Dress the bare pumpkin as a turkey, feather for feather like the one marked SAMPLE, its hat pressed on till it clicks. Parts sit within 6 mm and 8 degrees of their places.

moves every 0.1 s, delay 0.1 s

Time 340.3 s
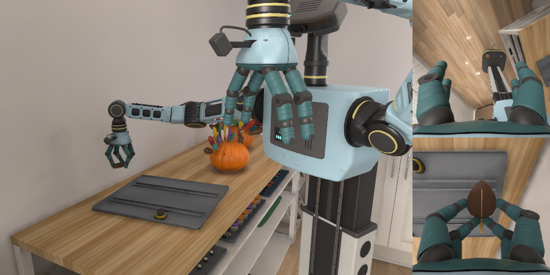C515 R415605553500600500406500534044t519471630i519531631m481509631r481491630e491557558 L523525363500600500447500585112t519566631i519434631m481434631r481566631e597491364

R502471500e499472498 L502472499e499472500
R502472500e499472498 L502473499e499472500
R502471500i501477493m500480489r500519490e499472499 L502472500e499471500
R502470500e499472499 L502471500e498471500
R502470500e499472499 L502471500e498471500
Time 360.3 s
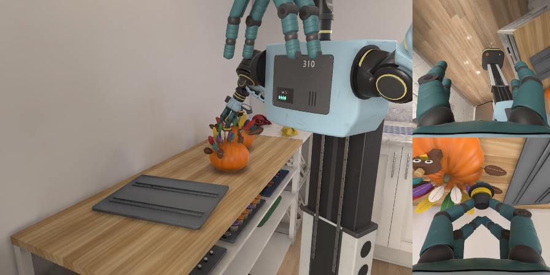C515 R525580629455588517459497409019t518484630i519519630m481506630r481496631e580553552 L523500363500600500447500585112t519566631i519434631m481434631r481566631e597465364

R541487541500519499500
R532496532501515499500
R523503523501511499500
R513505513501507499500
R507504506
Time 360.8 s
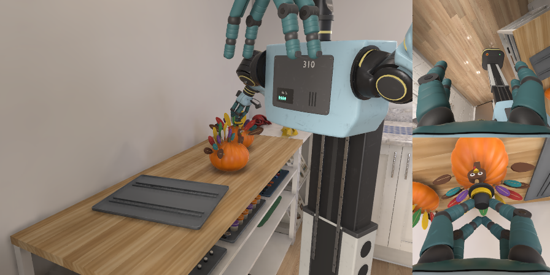C515 R539577643461588526440497420019t518484630i519519630m481506630r481496631e579549557 L523499363500600500447500585112t519566631i519434631m481434631r481566631e596465364

hold
hold
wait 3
R501500499
R502502497501500499500
R503503496502500499500
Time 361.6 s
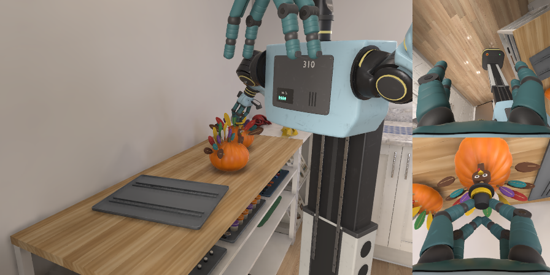C515 R540577644462588528439498421019t518484630i519519630m481506630r481496631e579549558 L523499363500600500447500585112t519566631i519434631m481434631r481566631e596465364

R504504495502500498500
R504504495
R503506497501500499500
R502507498
R500507500
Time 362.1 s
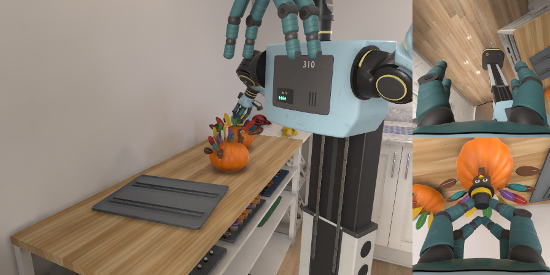C515 R541579643463588529438501421019t518483630i519519630m481506630r481496631e580550555 L523500363500600500447500585112t519566631i519434631m481434631r481566631e596465364

R499507501
R497507501
R497506501
R498504501
hold
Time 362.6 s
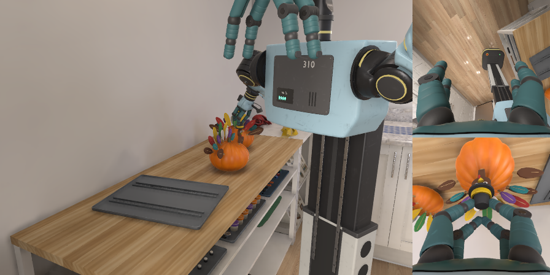C515 R541582643463588530439501421019t518483630i519519630m481506630r481496631e579551555 L523500363500600500447500585112t519566631i519434631m481434631r481566631e596465364

hold
hold
R500502500
R500504500
R500506500
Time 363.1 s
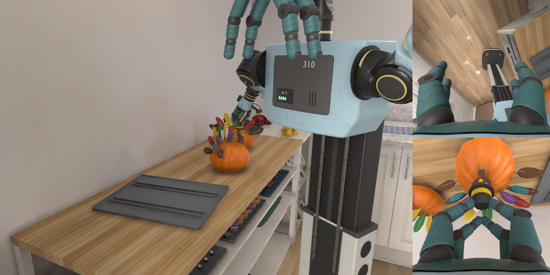C515 R540582643463588530439501421019t518483630i519519630m481506630r481496631e579552555 L523500363500600500447500585112t519566631i519434631m481434631r481566631e596465364

R500508500
R500509500
hold
hold
hold
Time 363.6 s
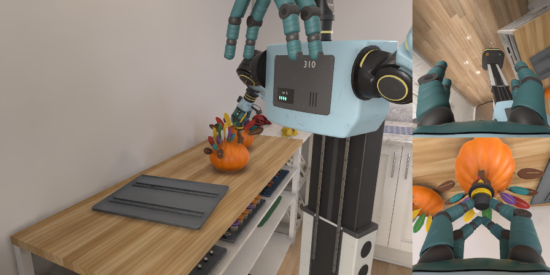C515 R540583643463588530439502421019t518483630i519519630m481506630r481496631e579552555 L523500363500600500447500585112t519566631i519434631m481434631r481566631e596465364

hold
R500505502
R501504502t501514495i500476489m500479487r500523486
Rt500505498i500492497m500492496r500508496
R500504502t500499500i500501500m500501500r500499500
Rt500497500i500503500m500503500r500497500
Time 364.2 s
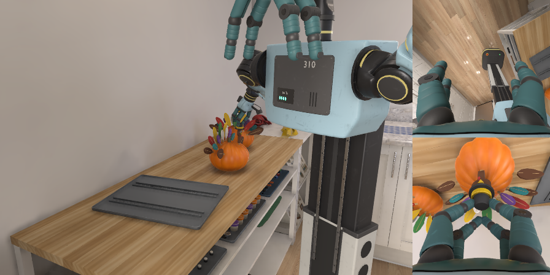C515 R541583643464588530439501421020t518483630i519519630m481506631r481496631e579552555 L523500363500600500447500585112t519566631i519434631m481434631r481566631e596465364

Rt500495500i500504500m500505500r500495500
Rt500488500i500511500m500517500r500481500
Rt501487500i500513500
Rt501492501i500507501m500513500r500485500
R501499500t500502501i500499501
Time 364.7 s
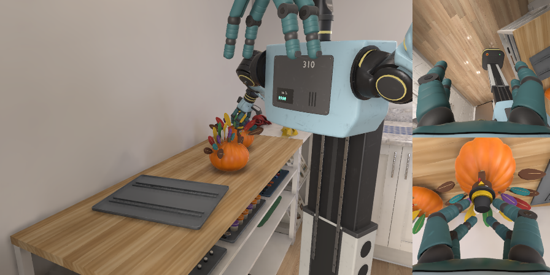C515 R540584643464588530439501421042t518471631i519529630m481520631r481481631e579552555 L523499363500600500447500585112t519566631i519434631m481434631r481566631e596465364

R502497499i500494501
R503494498t500505500i500495500
R505487495
R508480493
R512471490
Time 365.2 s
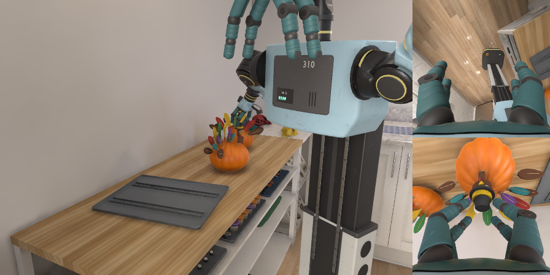C515 R541583643464588530438501421037t519474631i519527631m481526631r481474631e579552555 L523499363500600500447500585112t519566631i519434631m481434631r481566631e596465364

R515465488
R517461486
R517460486e511489497
R515464487
R512470490
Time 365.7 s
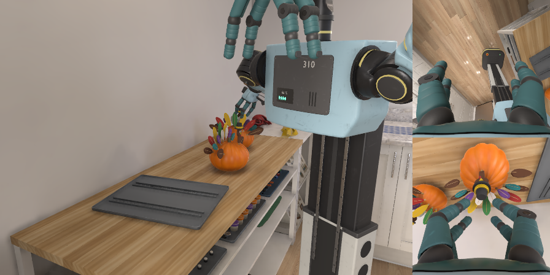C515 R546570639464588530438502421036t519474631i519527631m481526631r481474631e584548553 L523499363500600500447500585112t519566631i519434631m481434631r481566631e596465364

R508478493
R506486496
hold
R502496499
hold
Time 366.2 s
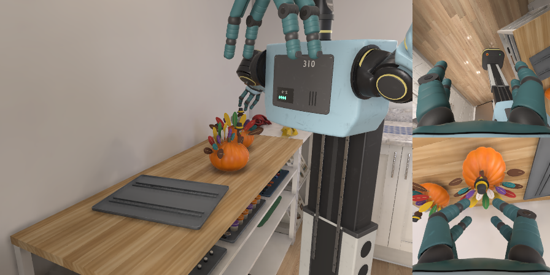C515 R550561636464588530438501421036t519474631i519527631m481526631r481474631e587545552 L523500363500600500447500585112t519566631i519434631m481434631r481566631e597464364

hold
hold
hold
hold
hold
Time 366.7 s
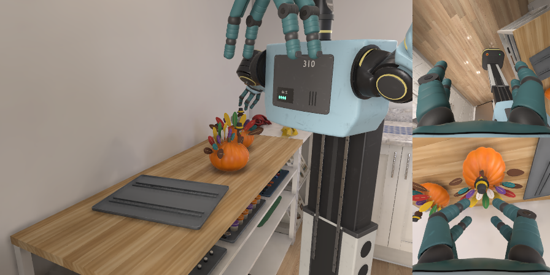C515 R550561636463588530439501421036t519474631i519527631m481526631r481474631e587545553 L523499363500600500447500585112t519566631i519434631m481434631r481566631e597464364

hold
hold
hold
hold
hold
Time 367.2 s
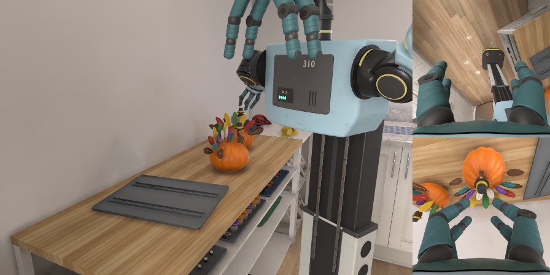C515 R550561636463588530439501421036t519474631i519527631m481526631r481474631e587545553 L523499363500600500447500585112t519566631i519434631m481434631r481566631e597464364

done
